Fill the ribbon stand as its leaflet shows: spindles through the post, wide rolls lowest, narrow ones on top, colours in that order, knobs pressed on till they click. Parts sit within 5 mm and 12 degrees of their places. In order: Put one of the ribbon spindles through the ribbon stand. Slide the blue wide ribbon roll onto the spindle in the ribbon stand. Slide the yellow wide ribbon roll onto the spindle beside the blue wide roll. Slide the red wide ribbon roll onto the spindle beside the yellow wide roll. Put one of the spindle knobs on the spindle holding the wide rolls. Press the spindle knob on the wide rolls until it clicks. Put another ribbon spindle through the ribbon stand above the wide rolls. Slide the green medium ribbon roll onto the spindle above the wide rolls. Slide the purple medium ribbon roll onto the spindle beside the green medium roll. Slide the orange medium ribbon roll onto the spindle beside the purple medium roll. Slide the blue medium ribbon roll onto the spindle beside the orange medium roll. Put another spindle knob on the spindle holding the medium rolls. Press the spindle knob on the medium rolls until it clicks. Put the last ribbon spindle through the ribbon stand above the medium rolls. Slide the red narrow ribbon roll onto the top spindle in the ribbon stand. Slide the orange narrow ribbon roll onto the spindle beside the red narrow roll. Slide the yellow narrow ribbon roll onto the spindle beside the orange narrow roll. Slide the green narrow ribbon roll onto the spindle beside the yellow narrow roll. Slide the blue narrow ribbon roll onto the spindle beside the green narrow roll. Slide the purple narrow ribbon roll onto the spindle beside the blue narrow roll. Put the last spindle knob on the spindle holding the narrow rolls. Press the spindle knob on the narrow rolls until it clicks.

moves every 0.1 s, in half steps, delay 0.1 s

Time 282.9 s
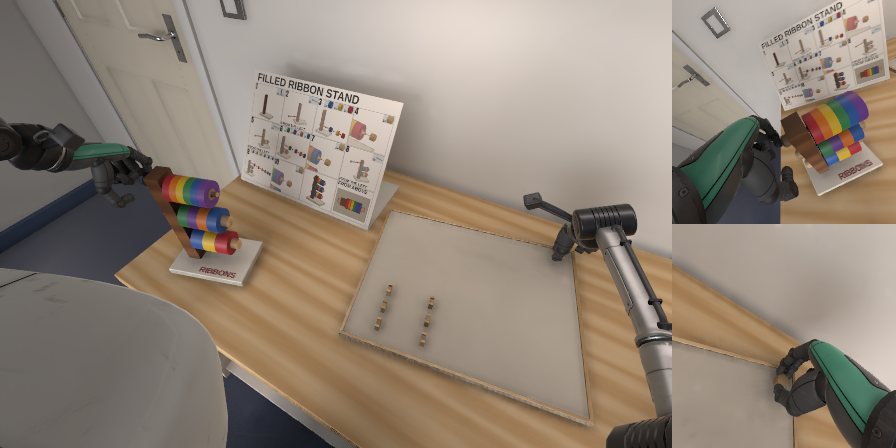C547 R616639359500600500568500574017t516535622i524566624m506567624r490540564l479539558e575589259 L406594368518598496475500403019t517476606i517429607m506456574r490460566l478461559e340571282

Rt500494500i500502500m500502500
R502490500t500498500i500504500m500503500
R502474500t500495500i500510501m500508500
R502458500t500492500i500512500m500510500
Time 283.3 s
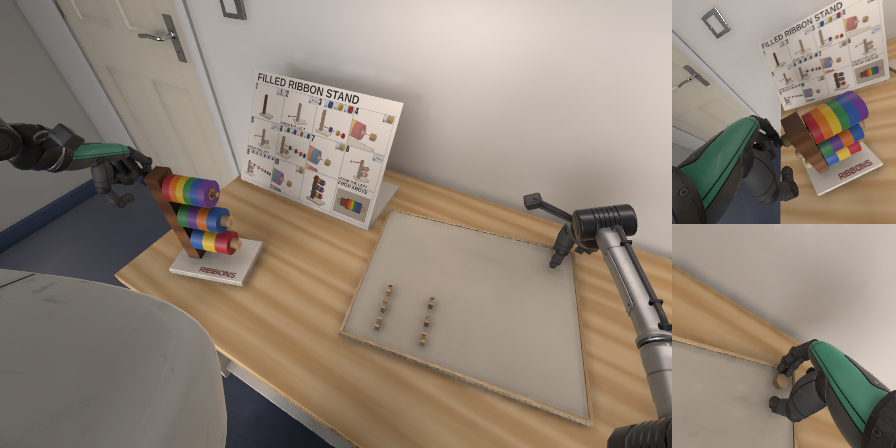C547 R616639359500600500568500574039t515519624i524572625m506573626r490540566l479539559e575589259 L406594368518598496475500403019t517476606i517429607m506456574r490460566l478461559e340571282

R504452498i500507500 Li500501500
R508456498
R512468499
R512480501 Li500500501
